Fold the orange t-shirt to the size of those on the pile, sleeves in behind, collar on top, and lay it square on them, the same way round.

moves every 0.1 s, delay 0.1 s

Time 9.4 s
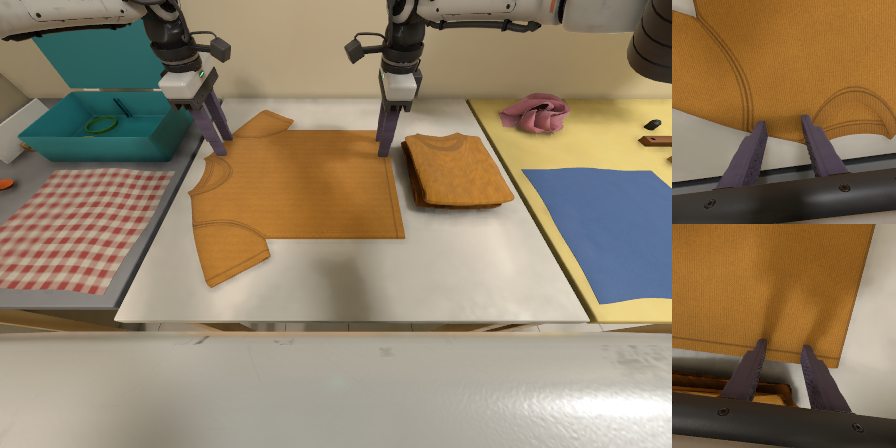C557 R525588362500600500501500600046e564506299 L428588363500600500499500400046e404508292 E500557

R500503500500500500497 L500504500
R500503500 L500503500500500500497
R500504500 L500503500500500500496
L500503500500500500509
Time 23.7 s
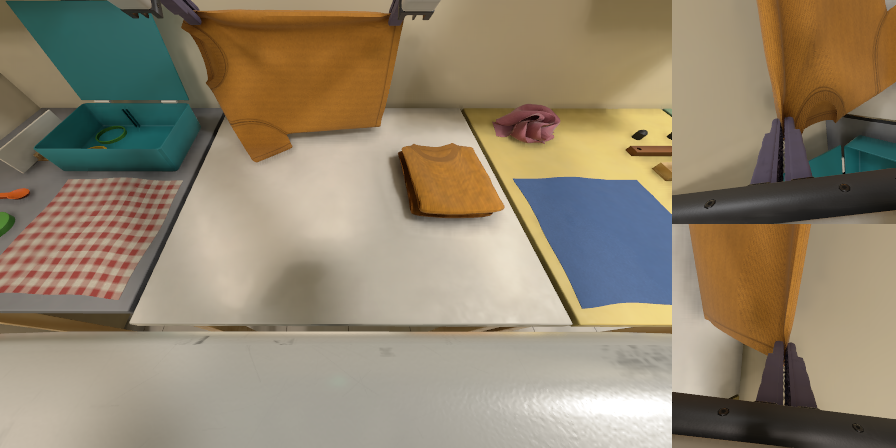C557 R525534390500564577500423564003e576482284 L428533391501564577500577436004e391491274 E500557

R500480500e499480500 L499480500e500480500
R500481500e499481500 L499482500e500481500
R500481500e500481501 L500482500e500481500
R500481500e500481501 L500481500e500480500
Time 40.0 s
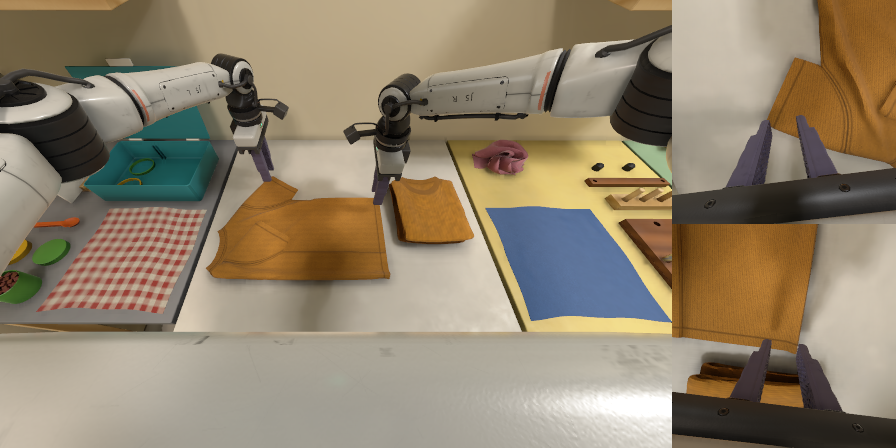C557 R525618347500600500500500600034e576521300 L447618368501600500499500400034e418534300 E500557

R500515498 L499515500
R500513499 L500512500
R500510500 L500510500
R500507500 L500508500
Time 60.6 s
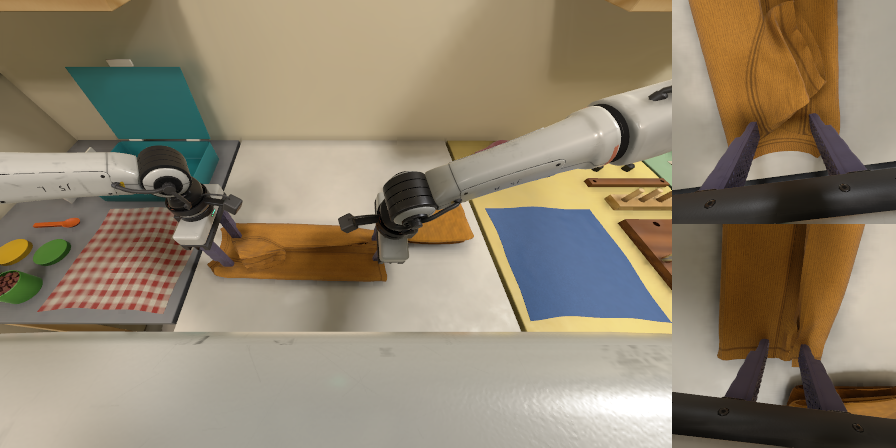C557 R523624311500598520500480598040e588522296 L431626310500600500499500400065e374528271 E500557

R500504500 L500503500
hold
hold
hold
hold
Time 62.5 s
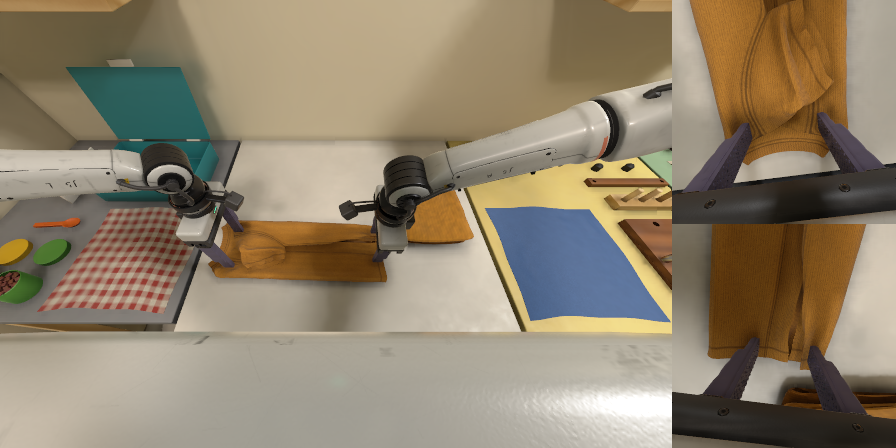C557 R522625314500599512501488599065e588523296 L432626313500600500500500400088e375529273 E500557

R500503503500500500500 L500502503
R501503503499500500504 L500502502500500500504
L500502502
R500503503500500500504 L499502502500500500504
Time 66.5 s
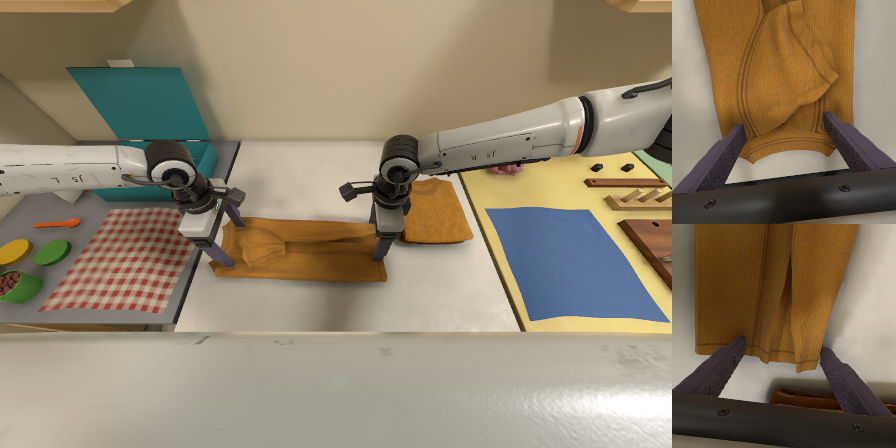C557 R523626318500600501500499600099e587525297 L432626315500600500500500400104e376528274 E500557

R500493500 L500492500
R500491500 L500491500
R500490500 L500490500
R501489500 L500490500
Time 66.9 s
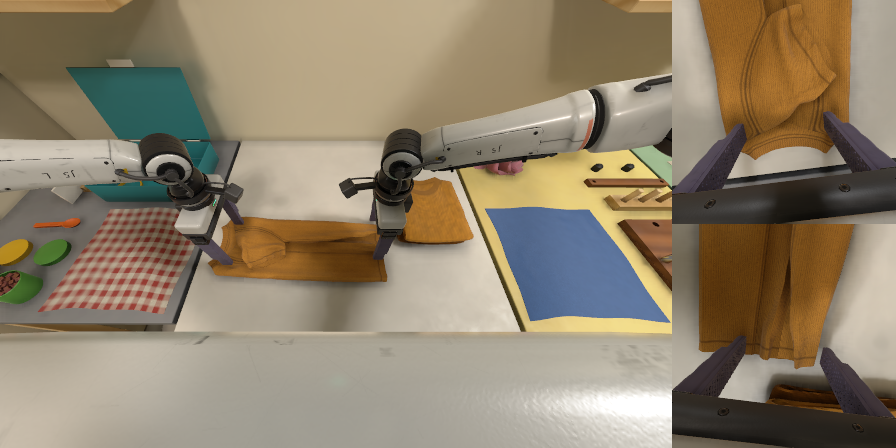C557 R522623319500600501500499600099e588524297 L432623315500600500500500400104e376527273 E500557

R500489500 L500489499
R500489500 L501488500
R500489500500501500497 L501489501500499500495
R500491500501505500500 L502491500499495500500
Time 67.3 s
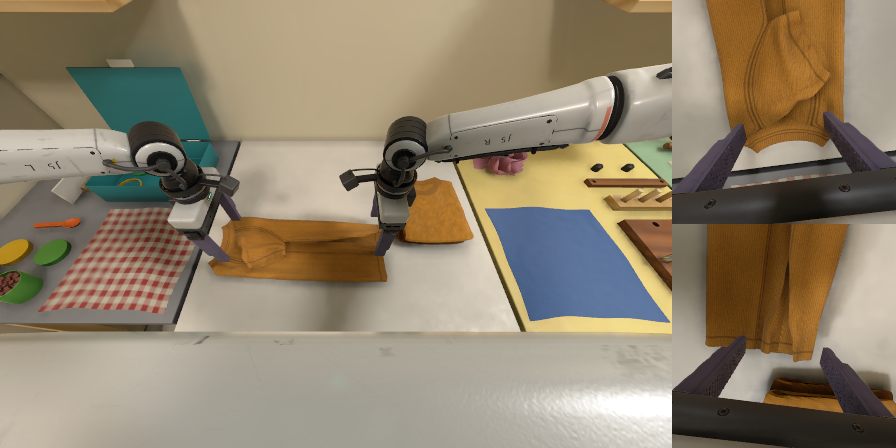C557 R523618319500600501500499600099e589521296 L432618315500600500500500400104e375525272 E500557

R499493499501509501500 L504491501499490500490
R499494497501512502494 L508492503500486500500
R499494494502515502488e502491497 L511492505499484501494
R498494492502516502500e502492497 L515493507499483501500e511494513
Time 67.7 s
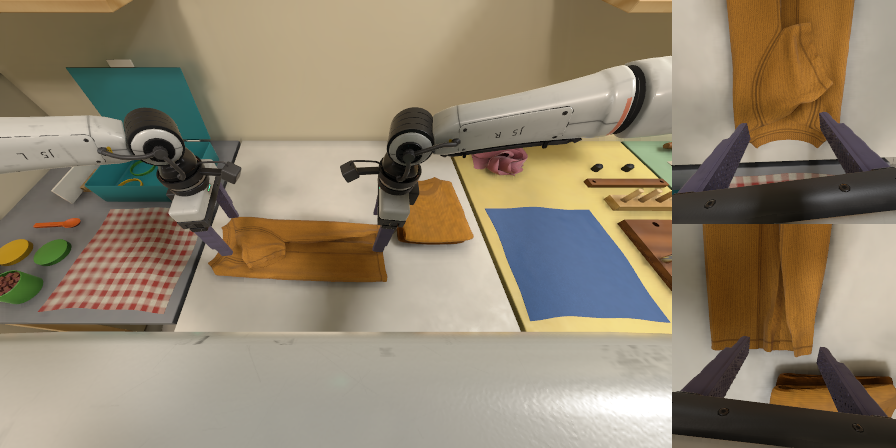C557 R522614318498600503513497599090e590519295 L434614316500600500514500401094e376524273 E500557

R498495491501515502494 L518493508500483500495e515492515
R498496490502515502500 L521494508499483500500e516495516
R497496489502516502494 L523494508499483500495
R497496488501516502500 L524495509500483500500
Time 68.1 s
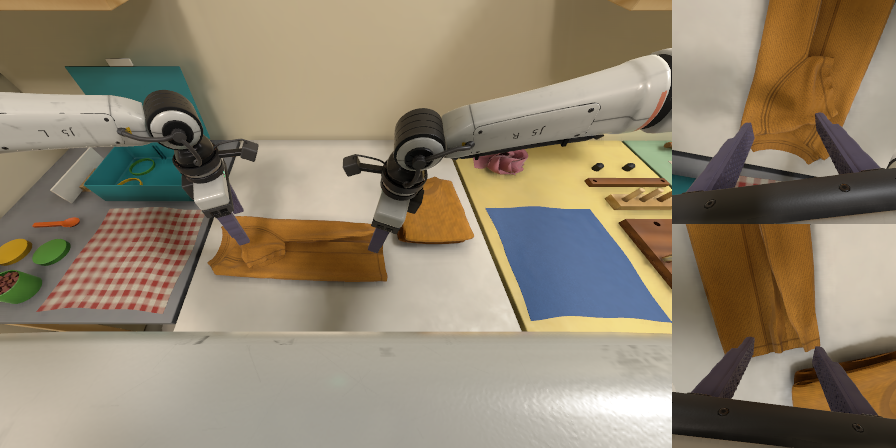C557 R521611314497600507537495593078e592516294 L442610319500600498539498408083e382521280 E500557

R497497488501515502495 L525496509500482500494
R497497489502515502500 L526497508499482500500
R497498490502516502494 L525498507499483500496
R497499491502516502500 L523499505500484501500
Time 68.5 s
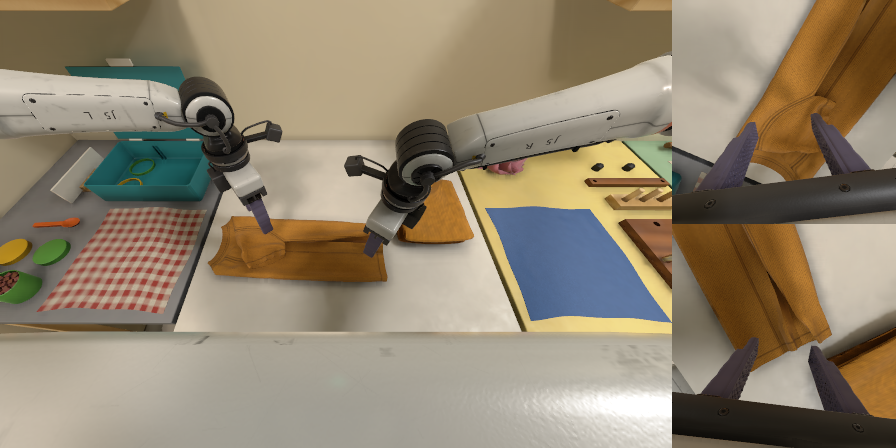C557 R520610309495599510558494581067e592515293 L453608323500600497563498422072e391520287 E500557

R496499491501515503496 L522500504500484501497
R496499493501513503500 L523500504500484501500
R496500495500512503500e499498500 L523500504501485502496
R495501495500511503500 L523500503501485502500
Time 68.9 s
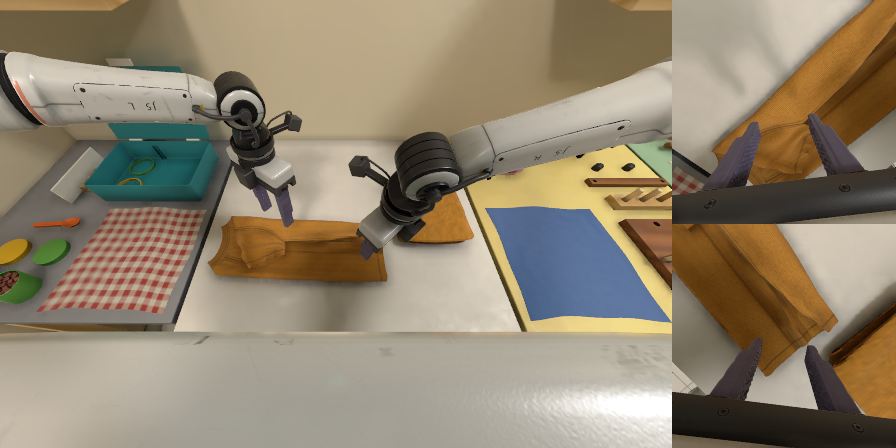C557 R519609305494599514575495566057e592515293 L463608325499600496580499441065e400520293 E500557

R495500495500511503495 L523500503500485502496e524496510
R495500495500510503500 L524501503500485502500
R494501496500510503500 L525501503501485502497
R493501496500510503500 L526501502500485502500
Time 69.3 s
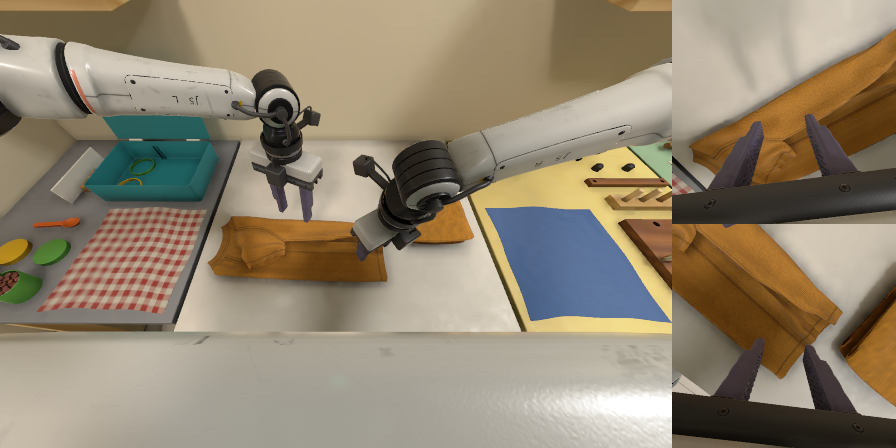C557 R516609303492599515585499552052e591515293 L474608327496600496592502461057e411519298 E500557

R493500497500510504495 L526501502500485502496
R493501497500510504500 L526502502501485502500
R493501497500509503500 L526502502501486502497
R493501497500508503500 L524502502500487502500
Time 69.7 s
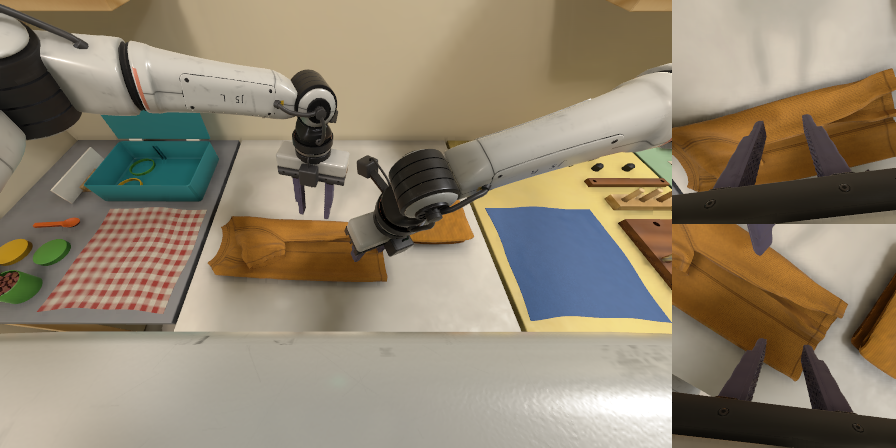C557 R513610301489598517593504538047e590517294 L485609327494600495599506484050e424520301 E500557

R493501498499508503496 L522502501500488502500
R493502499499507502500 L520502501501489501500
R494502499500507502500 L518502500501490501497
R495501499501506502500 L516502500500492501500
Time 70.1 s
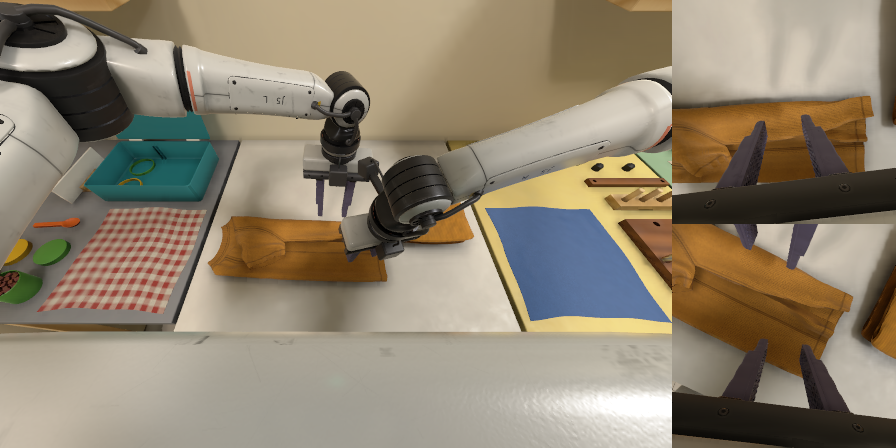C557 R510610300488598517596507526043e589518295 L495610328491599494600509503047e435522302 E500557

R496501499500504502500 L514502500500494501500
R497501500500503501500 L510501500500495500500
R498501500500503501500 L508501500500496500500
R498500500 L506501500500497500500
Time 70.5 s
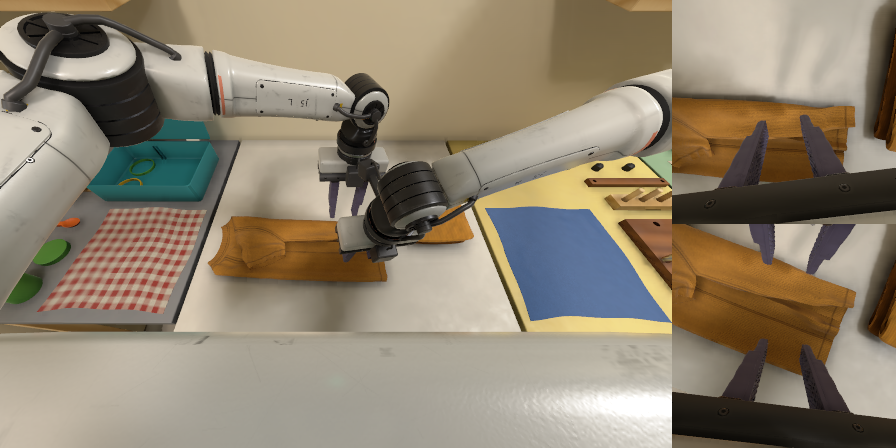C557 R508611300487597519598510519043e588520296 L501610328491599493599510514044e442523302 E500557

R499500500500501500500 L503501500
hold
hold
L501500500
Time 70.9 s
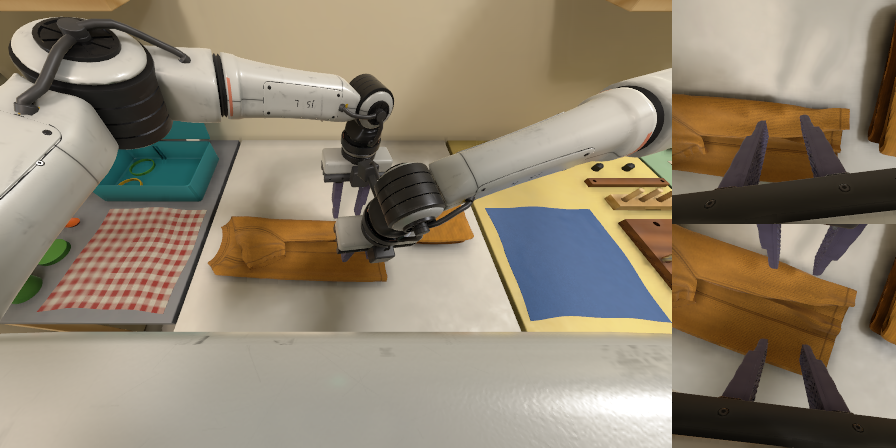C557 R508611300487597519598510517043e587520296 L503611328491599493598510516044e444524302 E500557

hold
B500500499
B500500489
B500500472
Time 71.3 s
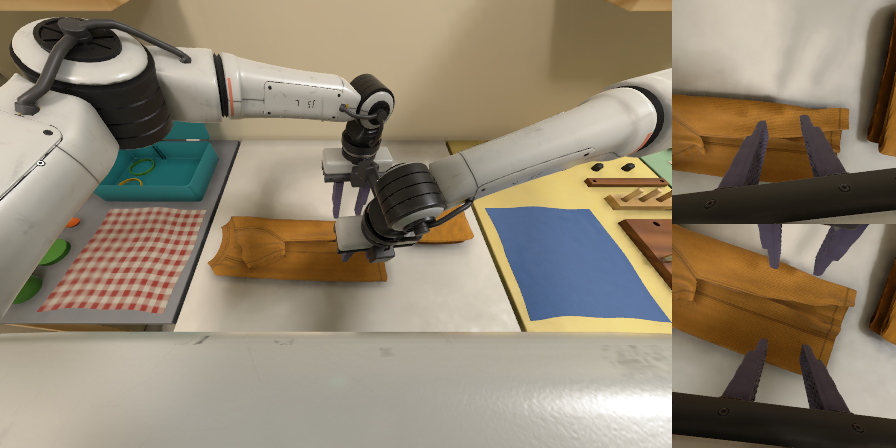C557 R508611300487597519598510517043e587520296 L503611328491599493598510516044e444524302 E500557

R501500500 L501500500 B500500457
B499500450
B499500453
B500500466
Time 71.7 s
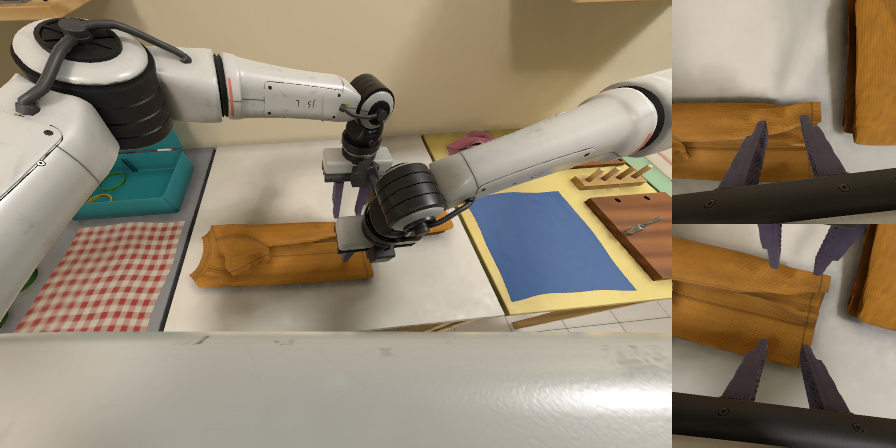C557 R508611300487597519598510517043e587520296 L503611328491599493598510516044e444524302 E500557

B501500484
hold
hold
hold
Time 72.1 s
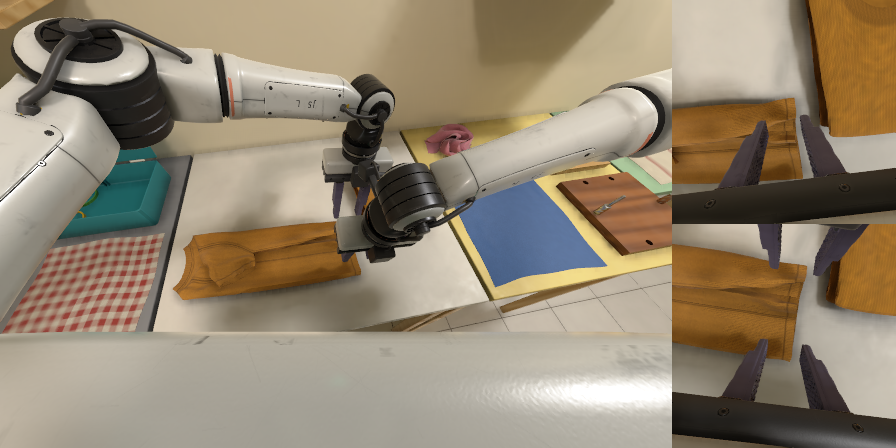C557 R508611300487597519598510517043e587520296 L503611328491599493598510516044e444524302 E500557

R500500500 L500500500
hold
hold
hold
R497505499500500499500 L499505501500500501500
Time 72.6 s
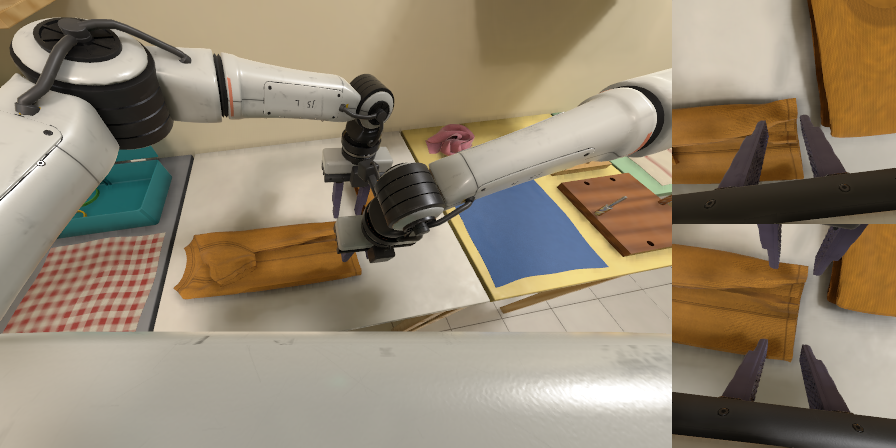C557 R508611300487597519598510517043e587520296 L503611328491599493598510516044e444524302 E500557

R495510498 L498510503500499502500
R497514499 L498514502500499503500
R499517500 L499516501
R500518500 L500517500500500501500
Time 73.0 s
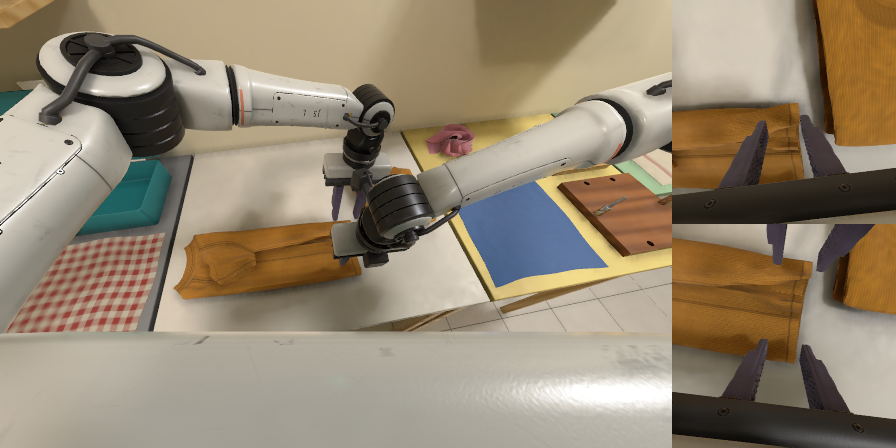C557 R507616300488597519598509517043e584523298 L502616329488599492598513517044e446526302 E500557

R500516500 L500516500
R500513500 L500514500
R500511499 L500512500
R500509499 L500510500
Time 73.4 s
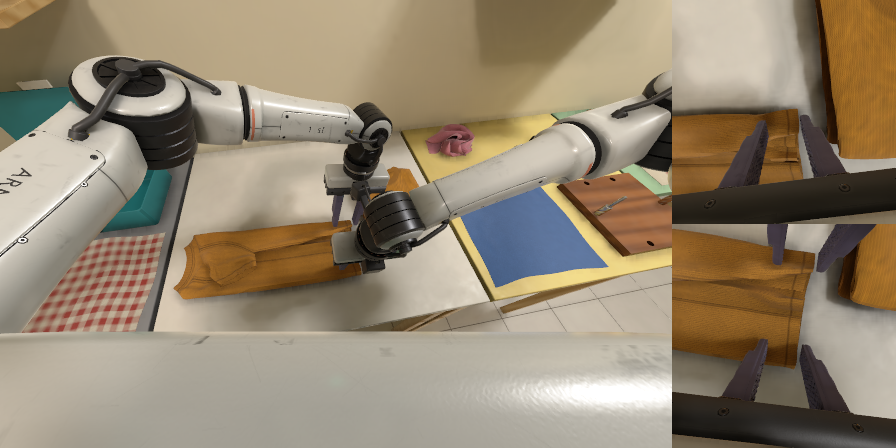C557 R507623300488597519598509517043e584528298 L502622329487599492598514517044e448530302 E500557

R500507500 L500508500
R500505500e497500501 L500506500500500500497
R500504501 L500504500500500500496
R500503501 L500503500
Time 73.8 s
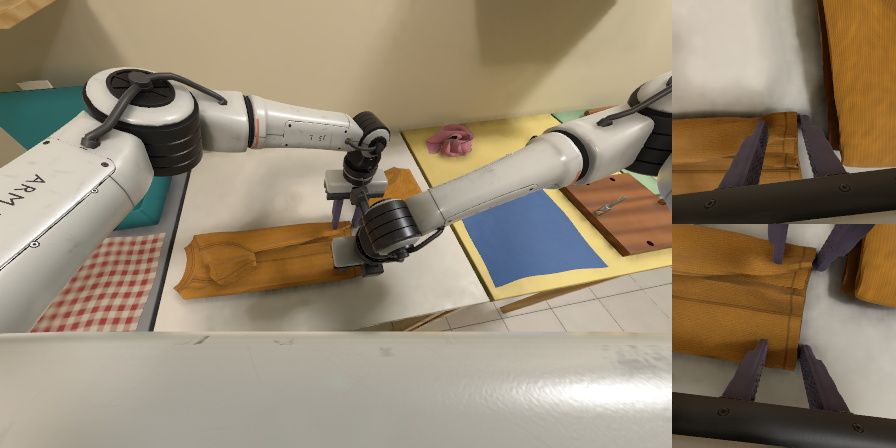C557 R506626300488597519598509517043e583530299 L502626329487599492598514517044e448533302 E500557

R500503500 L500503500
hold
L500502500500500500503
hold
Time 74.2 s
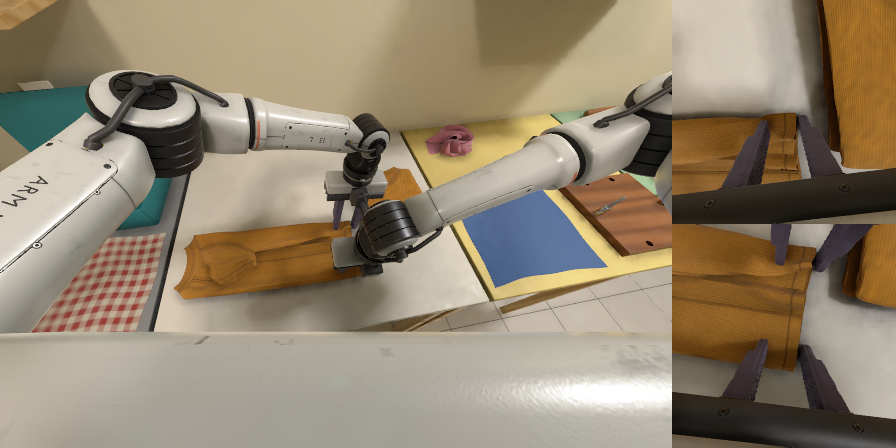C557 R507626300488597519598509517043e582530299 L503626329488599493598514517040e448533302 E500557

R500502500500500500500
hold
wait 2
R500502500500500500495 L501502500500500500496
hold
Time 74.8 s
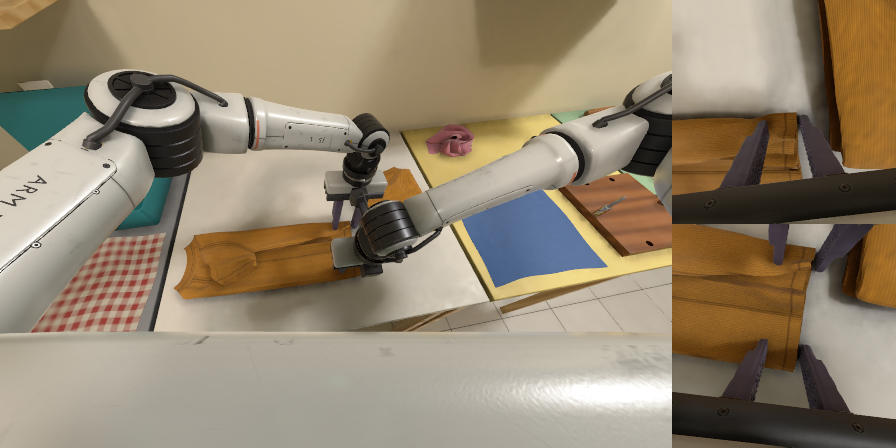C557 R507626300488597519598509517043e582530299 L502626329487599493598514517042e448533302 E500557

hold
hold
hold
hold
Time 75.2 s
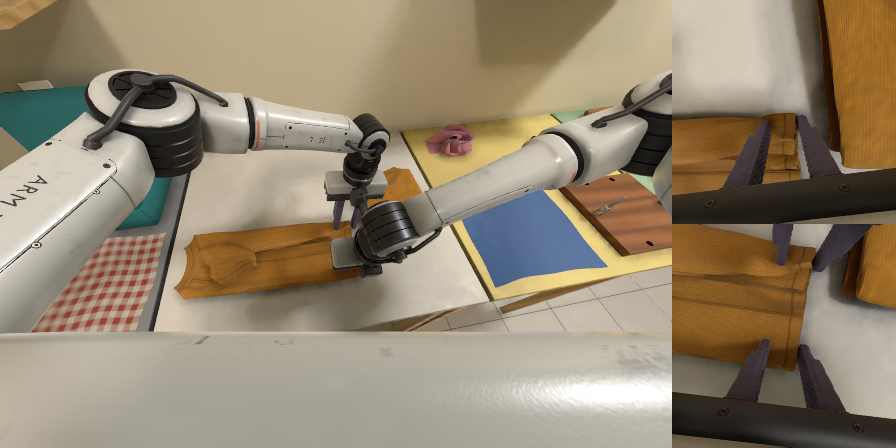C557 R506626300488597520598508517039e582530299 L502626329487599493598514517038e448533302 E500557

R501502500499500500496 L500502500499500500497
hold
R501502500500500500500
hold
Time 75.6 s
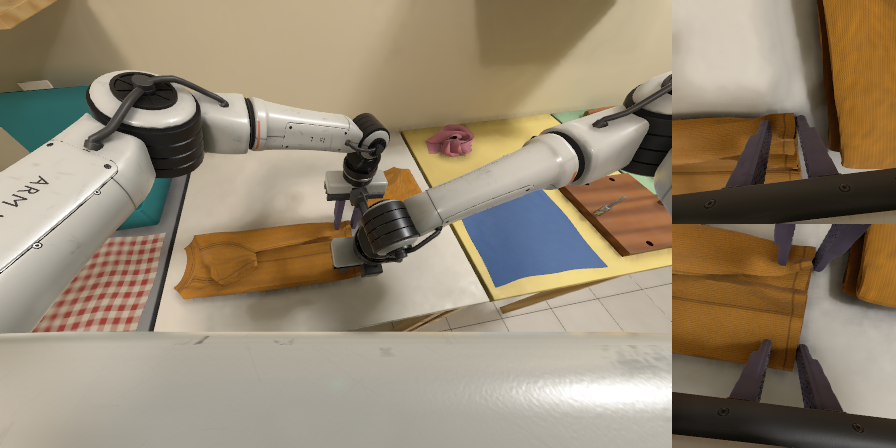C557 R506626300488597519598509517035e582530299 L503626329488599492598514517035e449533302 E500557

R501502500500500500497 L500501500500500500497
hold
L499501500
hold
R500502500500500499497 L499501500500500501497
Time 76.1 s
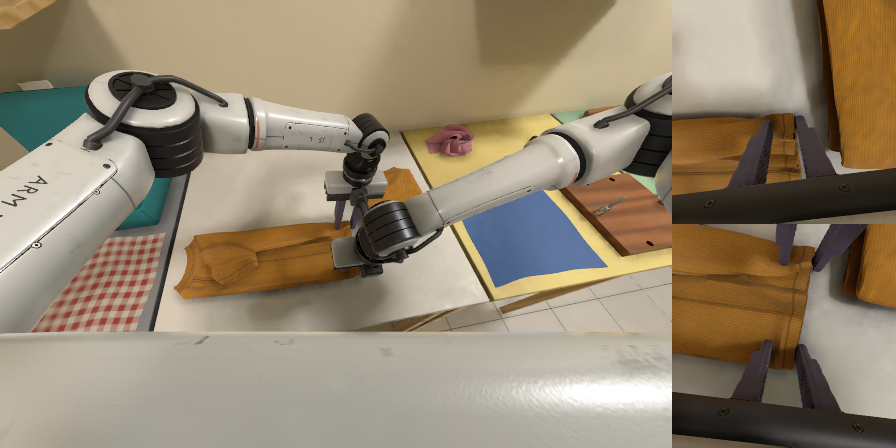C557 R506626300487597519598509517032e582530299 L503626329488599492598513517032e448533302 E500557

R500502500500500499497
hold
hold
R501501500500500500496 L500501500500500500497
hold
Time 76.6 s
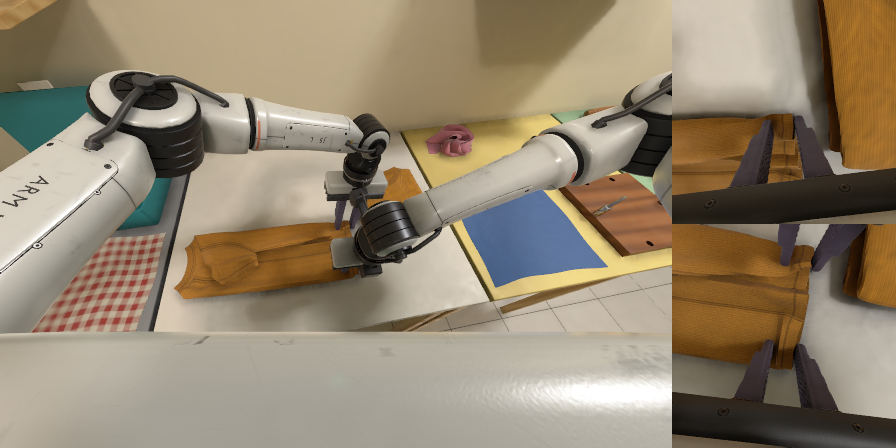C557 R506626300488597519598509517029e582530299 L502626329487599493598514517029e449533302 E500557

R501502500
hold
R501502500500500499497 L500500500500500500497
hold
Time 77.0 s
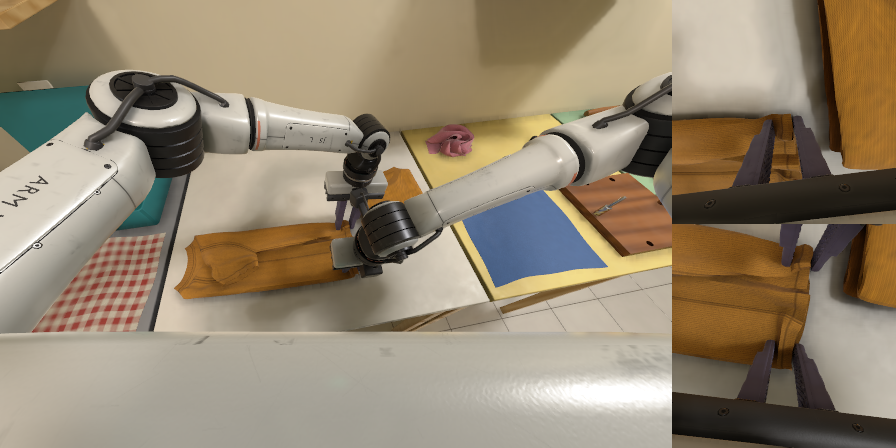C557 R506626300487597519598509517023e582530299 L502626329487599493598514517023e449533302 E500557

hold
hold
R501502500499500500497 L500500500500500500497
hold
R501502500500500499500
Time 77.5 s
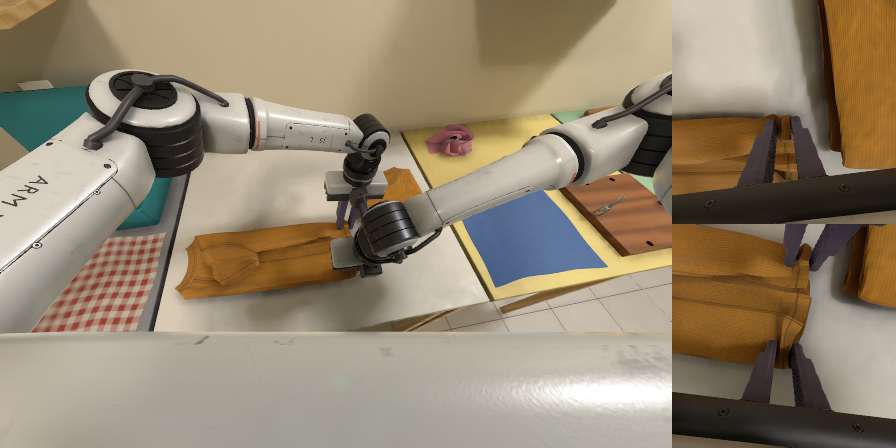C557 R506626300487597519598509517020e582530299 L502626329487599493598514517020e449533302 E500557

hold
R502501500500500499497 L500500500500500500497
hold
R501502500
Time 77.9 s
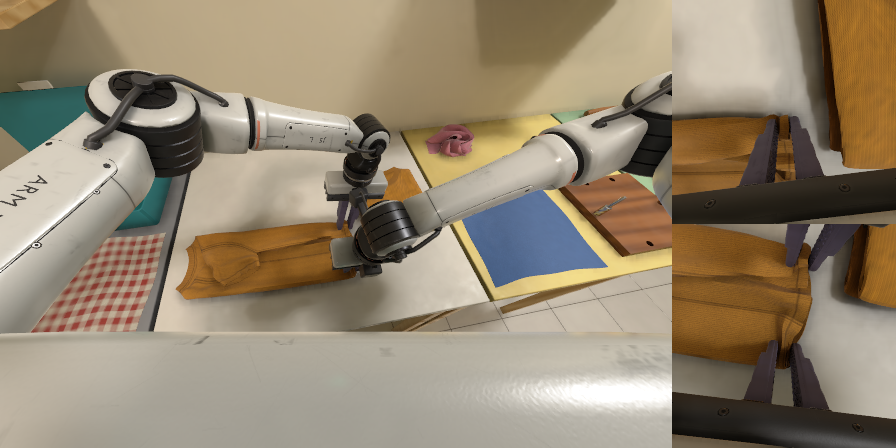C557 R506626300488597519598509517018e582530299 L502626329487599493598514517018e449533302 E500557

hold
R501502500500500500496 L499501500500500500497
L499501500500500500497
R501502500 L500500500
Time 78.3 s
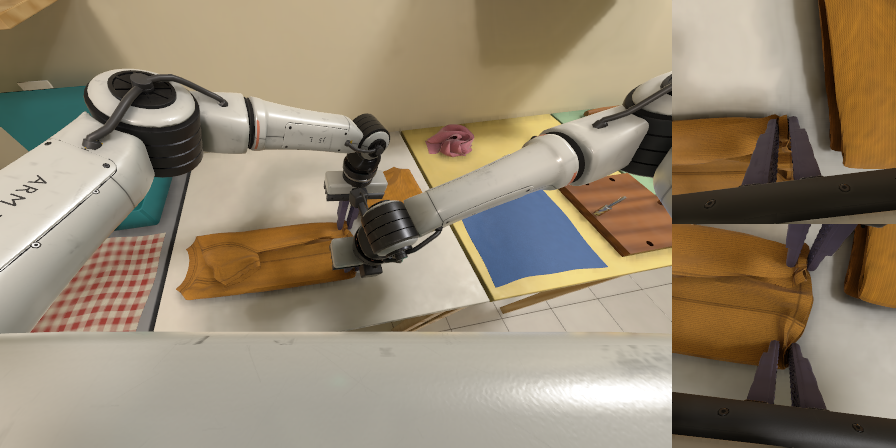C557 R506626300487597519598509518015e582530299 L502626329487599493598514517015e448533302 E500557

hold
R501502500500501499496 L500500500500500500496
hold
R501502500
hold
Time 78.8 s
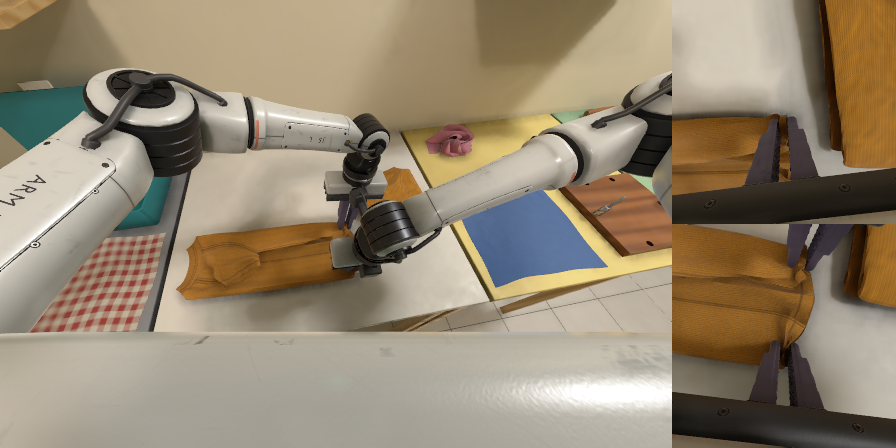C557 R506626300488597519598509517012e582530299 L502626329487599493598514517011e448533302 E500557

R501502500500500500497 L500501501500500500497
L500500501500500500507
R501502500
hold
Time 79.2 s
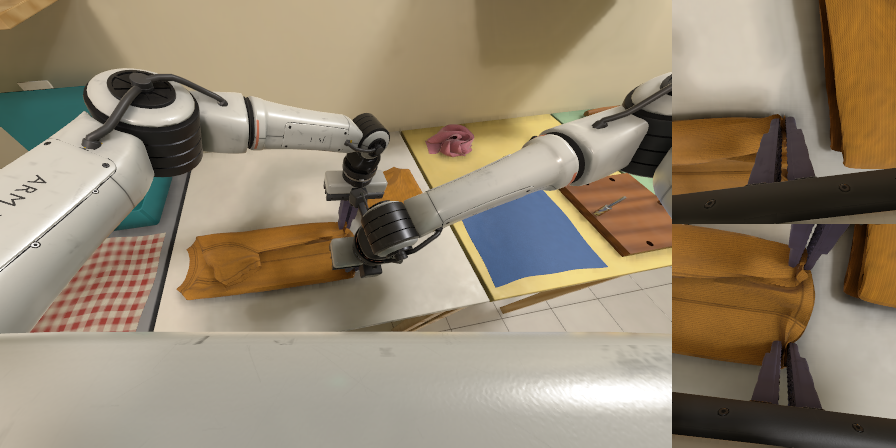C557 R506626300487597520598509517009e582530299 L502626329487599493598514517007e448533302 E500557

R501502500500500499497 L500501500500500500497
hold
hold
L500500500500500500503
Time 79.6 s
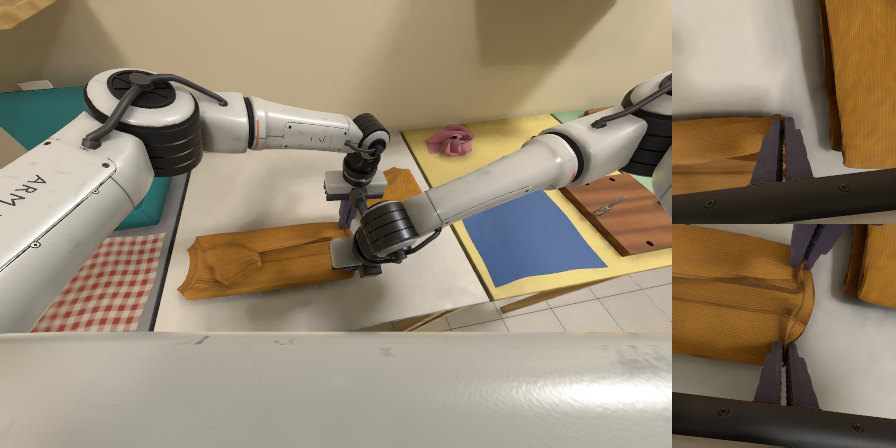C557 R506626300488597520598509517006e582530299 L502626329487599493598514517005e448533302 E500557

R501502500499500500497 L500500500500500500497
R501502500499500500505
hold
R501502500500500499500 L500501500500500500497
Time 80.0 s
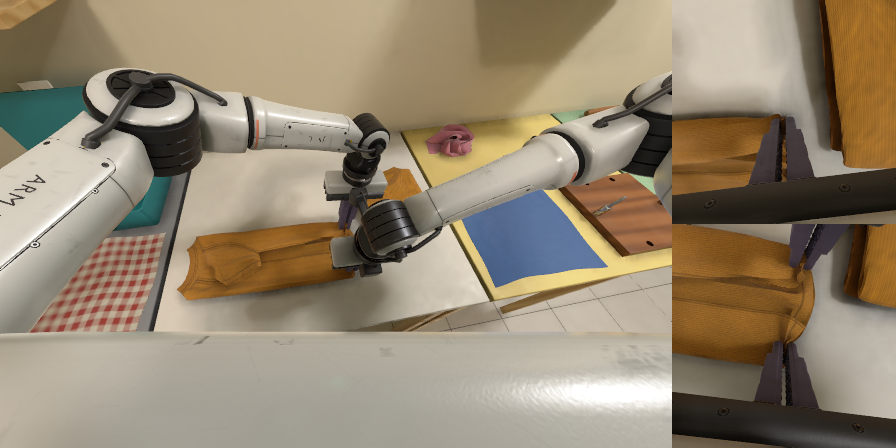C557 R506626300487597519598509517005e582530299 L502626329487599493598514517005e448533302 E500557

R501502500500500499490
hold
hold
R500502500
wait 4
R500501500 L499499500
R500499500 L499497500
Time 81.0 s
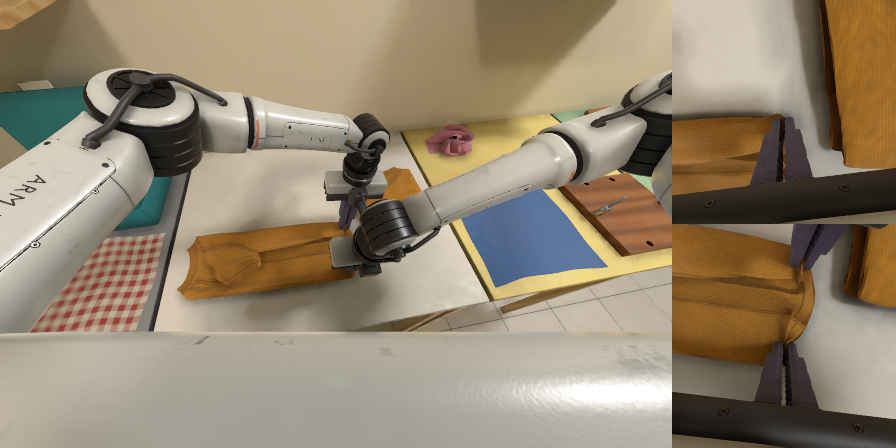C557 R506626300488597519598509517005e582530299 L502626329487599493598514517004e448533302 E500557

R499495500 L498494500500500499500
R498491499 L497491500
R497488499 L497487500
R495485500 L496485500
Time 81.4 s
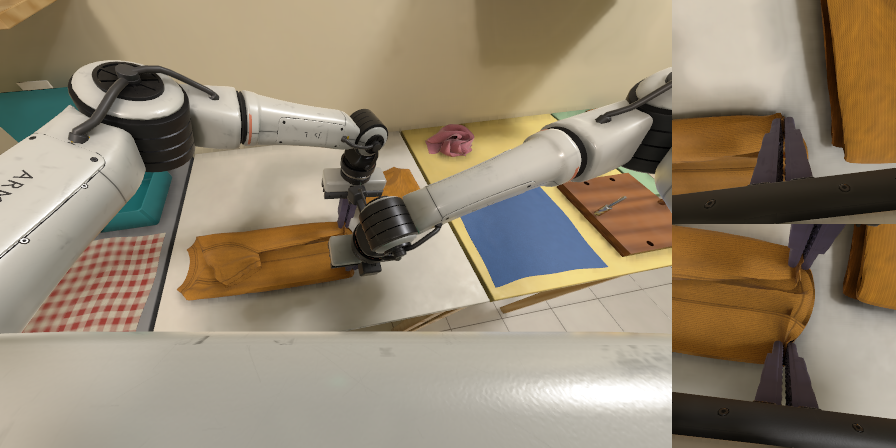C557 R505624299488597519598509517005e582529299 L501624329488599493598513517004e446531302 E500557

R494482499 L494482500500500499500
R493479499e496484501 L492480499
R491478499 L491479498499500499500
R490478499 L490478499500500498500
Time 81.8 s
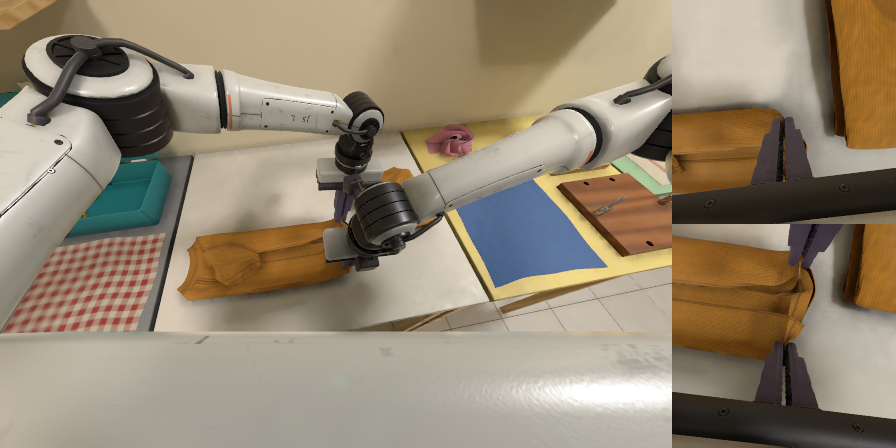C557 R503616299488597519598509517005e580524299 L499616328489599493598512517004e441526302 E500557

R489479498500500499500 L488479499500500498500
R487479498 L487479499500500498500
R486480498 L486479498
R486480498 L486480498500500498500
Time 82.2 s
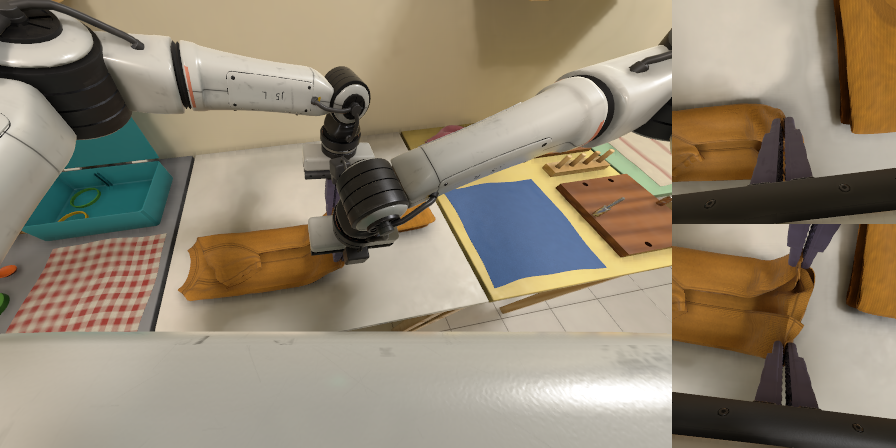C557 R498607298489598519598508517005e576519300 L493607328492599494598509517004e433520302 E500557

R485480498 L485480498500500498500
R483481498500500499500 L483481498500500498500
R481481497 L482481498500500498500
R480480498e480486498 L480480497500500497500
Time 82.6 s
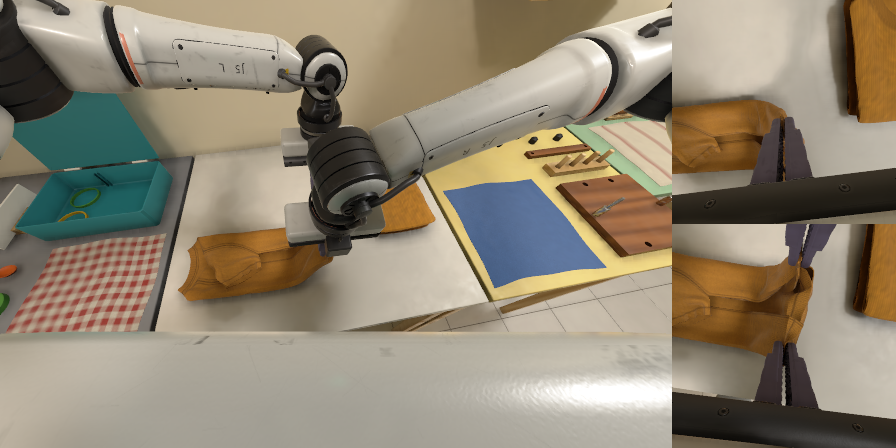C557 R491598297490598519598507517005e569515301 L486598327495600494598506517004e423515300 E500557

R479481497 L479481497500500497500
R478483496 L477483497500500498500
R478485497 L477485497500500498500
R478488497 L477487497500500497500
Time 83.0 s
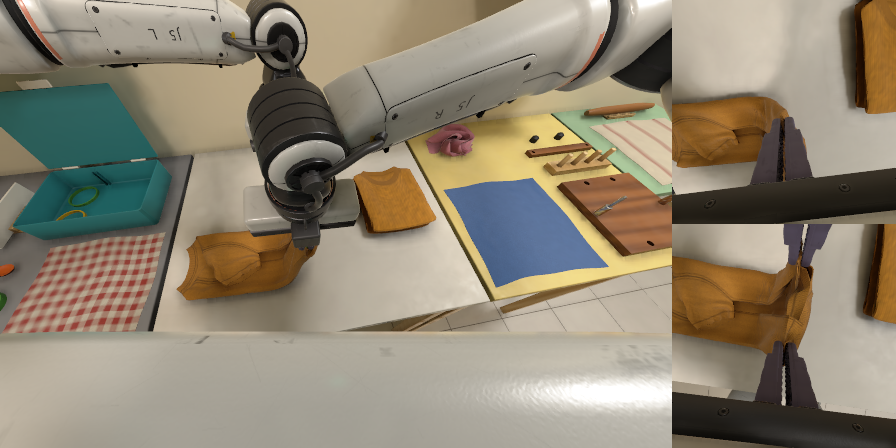C557 R482588296490598519598507517005e560508300 L477588326499600495599502517004e411510296 E500557

R477490497 L477490497500500497500
R478491497 L478492497500500498500
R480493497 L481493497500500498500
R483495498 L483495498e483497489
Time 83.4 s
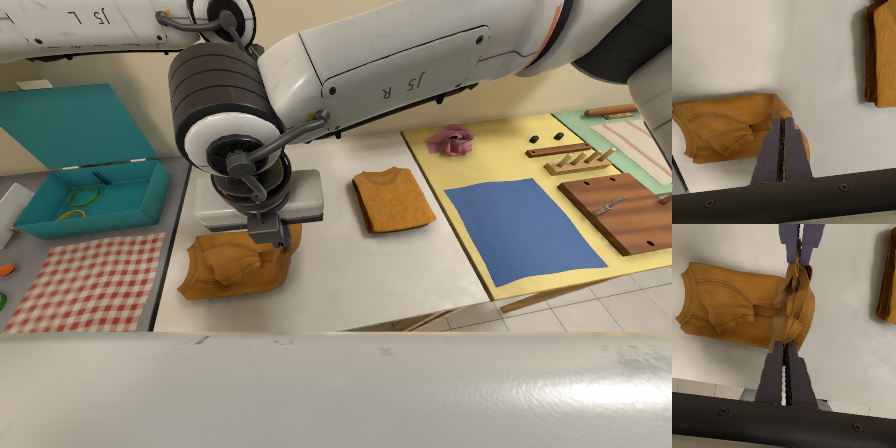C557 R472583295490598519598507517005e551506299 L467584324503600495599498517004e400509290 E500557

R486497498 L486497498500500499500
R489498498 L489498499500500499500
R493499499 L493499499
R496499500 L496499500
